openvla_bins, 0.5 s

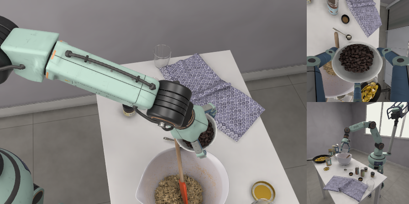R 112 76 901, 32 29 90, 91 17 -38, 98, tips 0 -60 146, 48 27 147, -49 27 147. Camera 1924, 2 -58 -81

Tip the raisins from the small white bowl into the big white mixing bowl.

135 193 140 148 148 122 149 128 128 128 128 128 128 128 128 128
